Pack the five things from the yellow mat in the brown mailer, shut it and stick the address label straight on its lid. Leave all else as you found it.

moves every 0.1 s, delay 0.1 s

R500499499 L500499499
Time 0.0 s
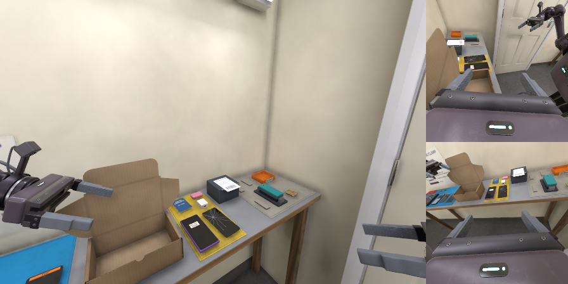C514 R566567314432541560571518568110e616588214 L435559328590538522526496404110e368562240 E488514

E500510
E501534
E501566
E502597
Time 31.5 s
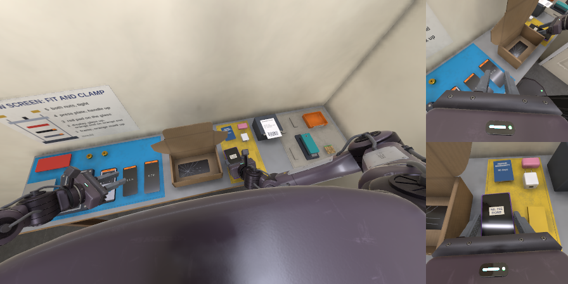C561 R522690328477571566594500533074e596589290 L412648291544569557579500439030e368543202 E489561

R499467490501482501500
R495469489500482500500
R489473487500482500500
R483476487500482500500
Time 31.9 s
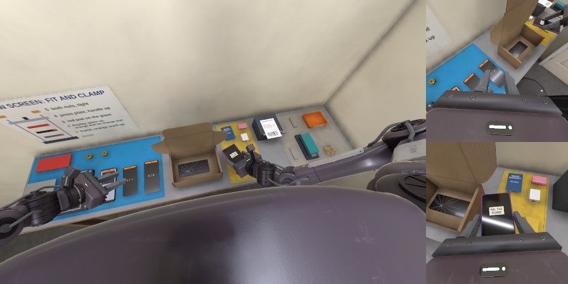C561 R521676325460571558582500557074e606576289 L412648291544569557579500439030e368543202 E489561

R479481488500483500500
R476485489500483500500
R473489490500482500500
R472492491500482500500
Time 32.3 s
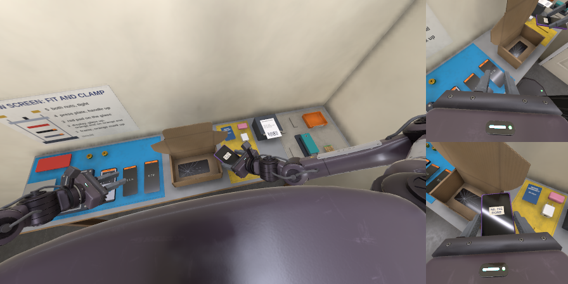C561 R512668319446571546564500577074e609570289 L412648291544569557579500439030e368543203 E489561

R472495492500482500500
R472497493500482500500e484500519
R471499494500483501500
R471501495500483500500
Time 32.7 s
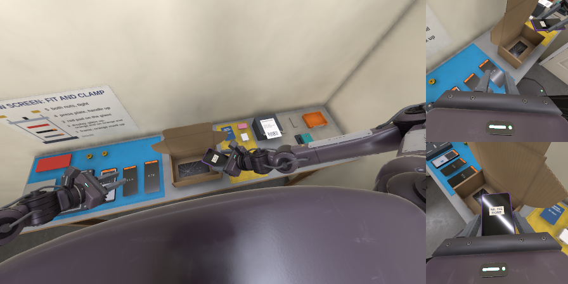C561 R499665316436571529540499592074e604569295 L412648291544569557579500439030e368543202 E489561

R471502496500482500500
R471503497500482500500
R471506498500482500500
R471508500500483500500
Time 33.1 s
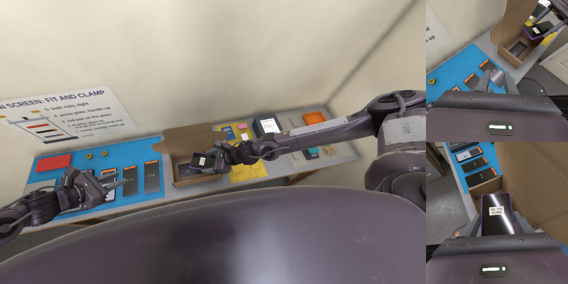C561 R485667314430571510514500599074e594571304 L412648291544569557579500439030e368543202 E489561

R472511502500483500500
R473513503500483500500
R478512505500487500500
R484510505500491500500
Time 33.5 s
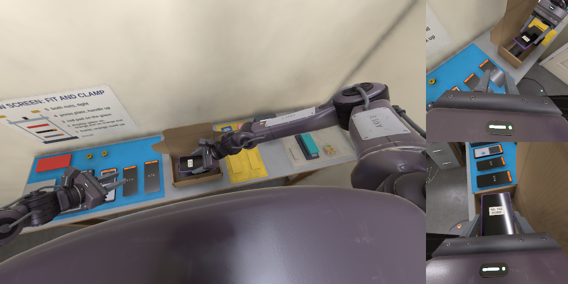C561 R472672315430571490486500599074e578574312 L412648291544569557579500439030e369543202 E489561

R493506502
R500501500
hold
hold
